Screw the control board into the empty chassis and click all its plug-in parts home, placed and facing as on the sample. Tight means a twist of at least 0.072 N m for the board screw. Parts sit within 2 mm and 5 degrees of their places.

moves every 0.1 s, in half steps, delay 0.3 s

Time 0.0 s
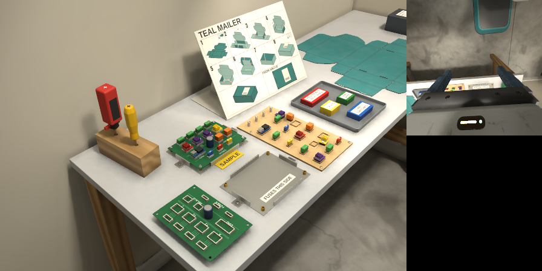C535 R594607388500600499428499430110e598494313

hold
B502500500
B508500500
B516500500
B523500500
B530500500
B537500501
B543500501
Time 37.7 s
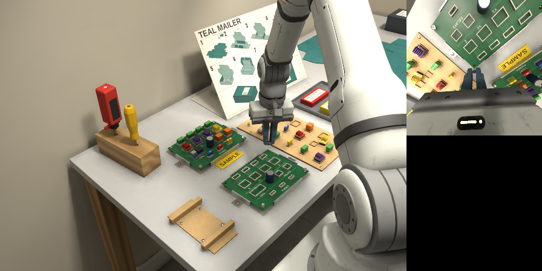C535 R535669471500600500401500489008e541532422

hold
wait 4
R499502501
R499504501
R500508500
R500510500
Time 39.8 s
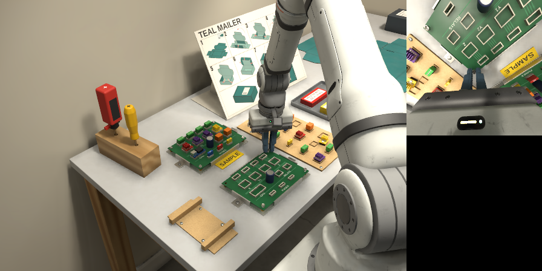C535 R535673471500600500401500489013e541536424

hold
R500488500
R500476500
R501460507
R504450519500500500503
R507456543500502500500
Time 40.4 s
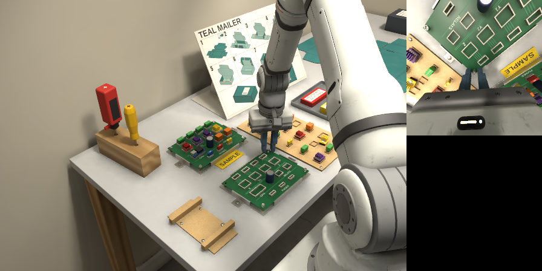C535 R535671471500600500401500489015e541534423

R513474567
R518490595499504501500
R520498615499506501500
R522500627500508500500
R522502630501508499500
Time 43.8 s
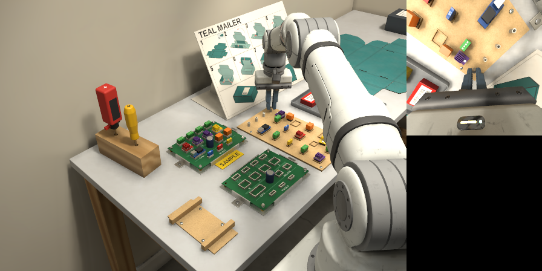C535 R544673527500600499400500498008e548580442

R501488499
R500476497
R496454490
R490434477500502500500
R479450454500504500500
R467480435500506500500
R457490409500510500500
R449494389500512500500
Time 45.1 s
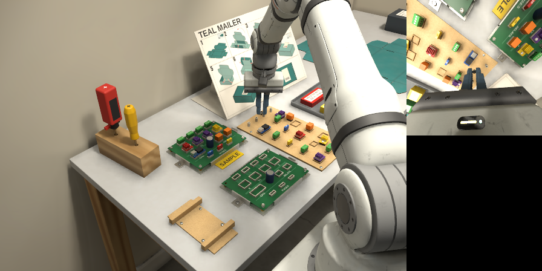C535 R530662497500600500401500510008e539541427

R444500380499518499500
R444500380500518500500
R445500382499516501500
R450502393499512501500
R458508411499508501500
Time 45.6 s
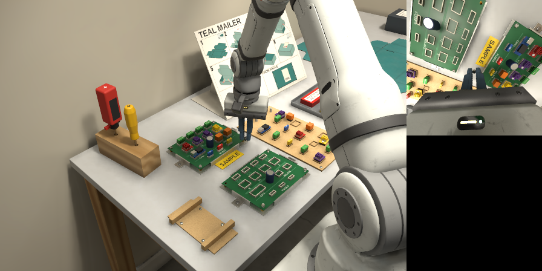C535 R515662465501600500404501528008e529526413

R469524434497506500500
R479538457
R489538480500502500500
R497528491
R500512497
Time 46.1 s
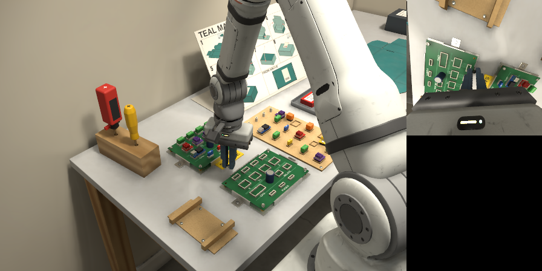C535 R504665441501600499407501537008e520523407

R500504500
hold
hold
hold
hold
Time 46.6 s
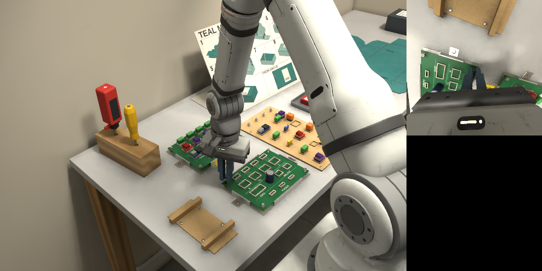C535 R503671439500600500407501538008e518526409

hold
R500502500
R501504501
R501508501
R500508500
R499508499
R500508500
R500506500
R501504499
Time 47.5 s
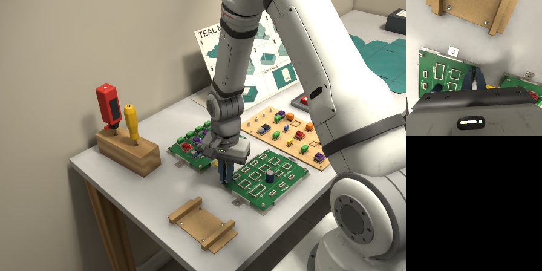C535 R503672439500600499407501538008e518527410

hold
hold
R501502499500500500510
R501502499500500500507
hold
hold
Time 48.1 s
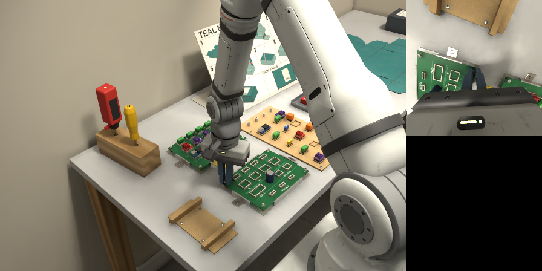C535 R503673440500600500407500538008e518528411

hold
R500498500
hold
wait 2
R500484500
R499468501500500500540
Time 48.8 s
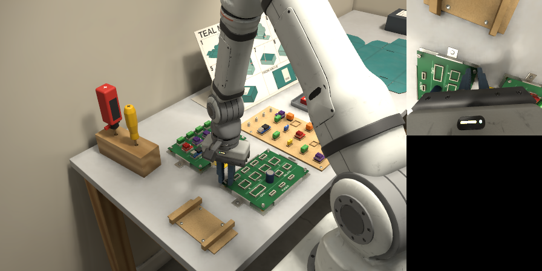C535 R503673439500600500407500538015e518528411

R496454501500498500540
R490448504500496500540
R481446509500492500540
R473448515500488500534
R465450519500482500500
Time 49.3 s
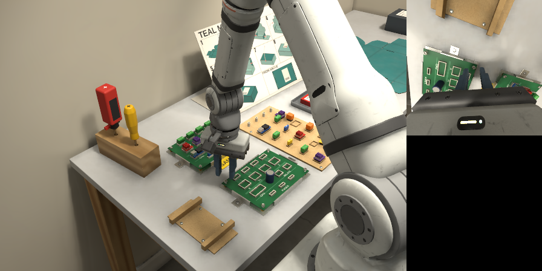C535 R502665440500600500407500536034e520522405

R457452524500476500500
R445450529500468500500
R432446536500462500500
R418438541500454500500
R406430546500448500500
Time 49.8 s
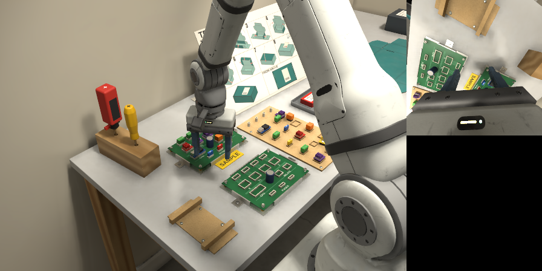C535 R490649446500600500401500514068e519517399

R402426550500444500500
R402428550500444500500
R408434547499448501500
R416440542499454501500
R428452537500460500500
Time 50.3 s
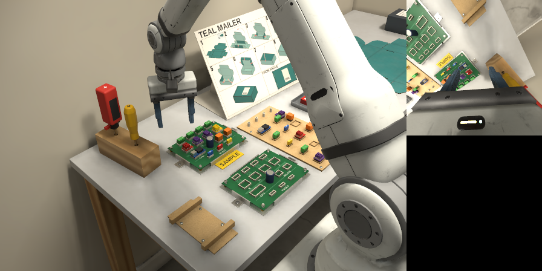C535 R467632458500600500405500470068e511520397

R435462533500466500500
R437472532501468501500
R435478533501468501500
R434484534500470500500
R431492537500474500500
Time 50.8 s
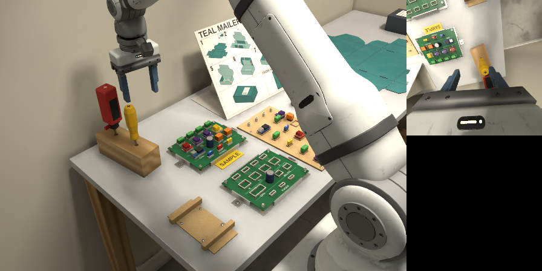C535 R448620468500600499422499437068e503529402

R429500536500480500500
R434504531501488501500
R452506525501494501500
R471504516
R486502508
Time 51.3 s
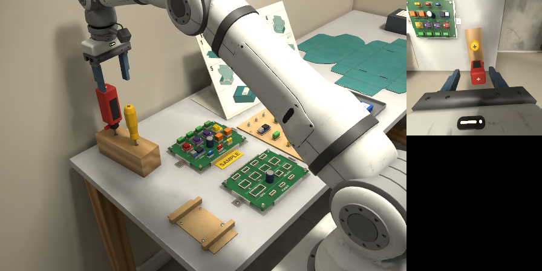C535 R428618478501600499438499422068e491550409

hold
hold
hold
hold
hold
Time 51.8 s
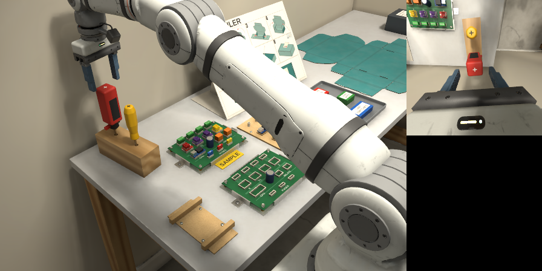C535 R425619479500600499438499421068e488559411

hold
R500510497
R500526497
R499544499
R500558500
R500564500
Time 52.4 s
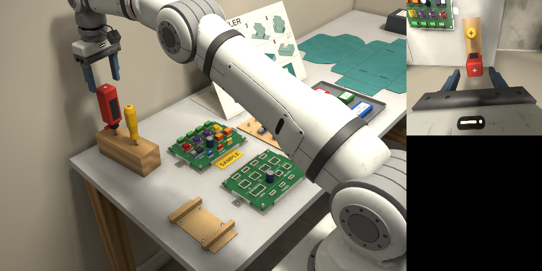C535 R425623479500600499438499421068e488558411

R501562499
R501550499
R500534500
R500516500
hold
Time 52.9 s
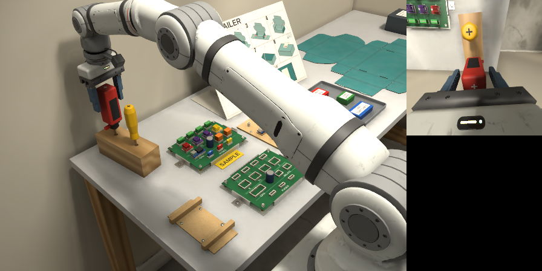C535 R425638479500600499438499421068e487562412

hold
R500498500500500500460
R500498500500500500460
R500500500500500500460
R500500500500500500460
R501500499500500500460
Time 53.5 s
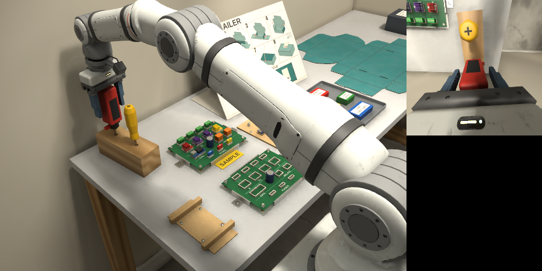C535 R425639479500600499438499421067e487563413

R501498499500500500460
R501498499500500500490
R500498500500500500490
R500498500500500500490
hold
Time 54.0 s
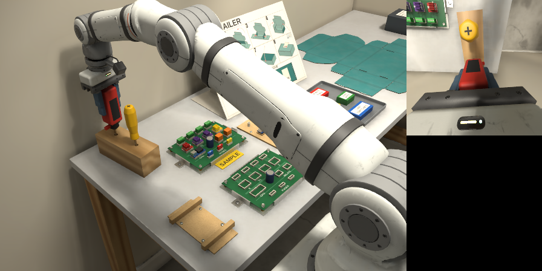C535 R425639479500600499438499421042e487563412

hold
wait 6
R500488500
R501476499
R501454499
R501438499
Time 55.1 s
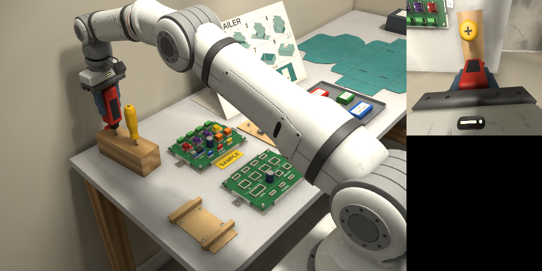C535 R425638479500600499438499421042e487563412

R500430500
R503436500
R513454505
R526472511
R555486518
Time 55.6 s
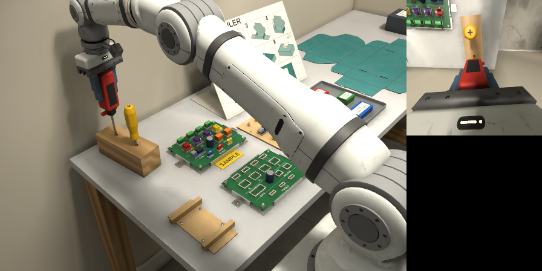C535 R425625479500600499438499421042e488558411

R580492519
R604494507
R615496489
R613496466
R608496449
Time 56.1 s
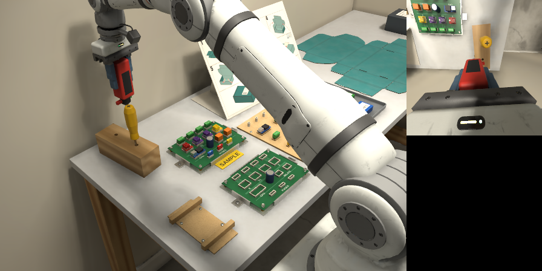C535 R445621482500600499438499421042e498544411

R604494436
R603496432
R599496427
R598498423
R595498420
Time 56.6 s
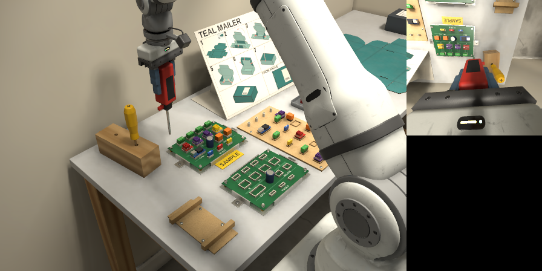C535 R471621469499600500438500421042e515520400

R592500417
R582512421
R568526429
R549542447
R532550464
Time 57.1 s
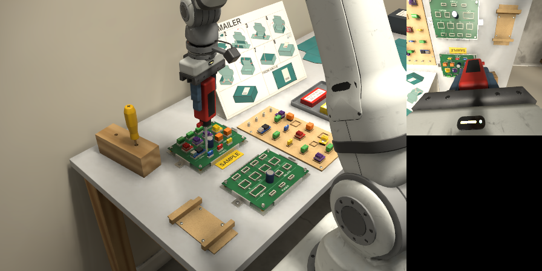C535 R497623446499600500438500422042e529505385

R518540481
R506524492
R500510497
R500502500
hold
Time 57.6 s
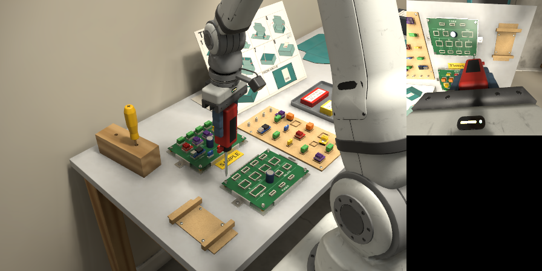C535 R503633439500600499438499422042e531505385

hold
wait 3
R497502500
R494504500
hold
R500500500
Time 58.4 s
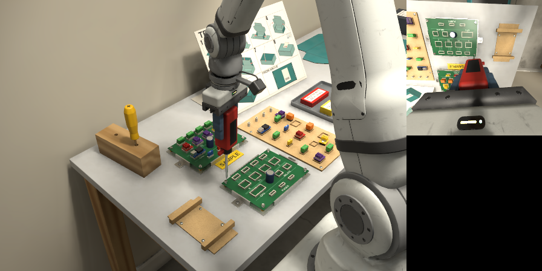C535 R503634439500600499438499422042e530505386

R501504499
R500508500
R500510500
R500510500
R500508497
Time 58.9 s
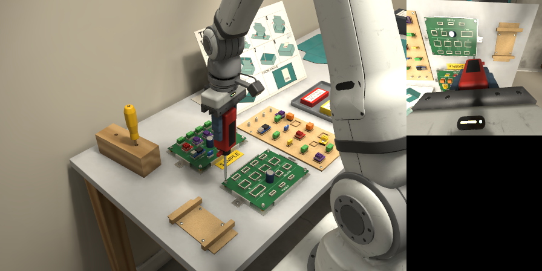C535 R503635439500600499438499422042e529506387

R499510499
hold
R500512500
R501510499499500501500
hold
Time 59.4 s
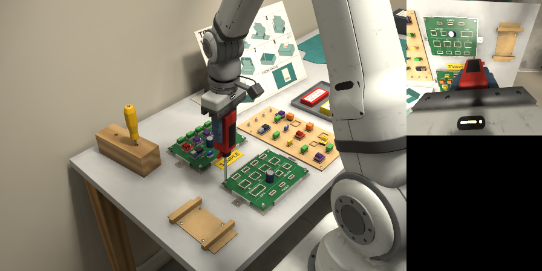C535 R503636439501600499438500422042e529506387

hold
hold
R499510499
hold
hold
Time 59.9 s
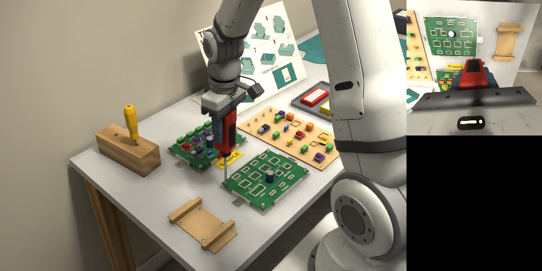C535 R503636439500600499438500422042e529506387

R501510499
hold
R500510497
hold
R499510499
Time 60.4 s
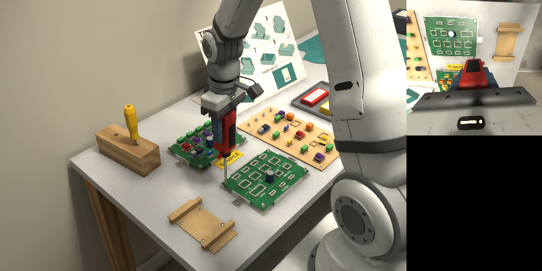C535 R503636440500600499438499421042e529506388

hold
hold
R500512497
hold
hold
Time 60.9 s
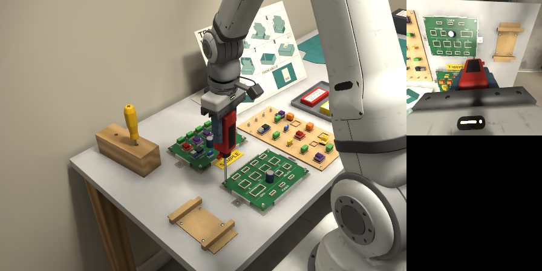C535 R503637440500600499438500422042e529506388

hold
hold
hold
hold
R501512499
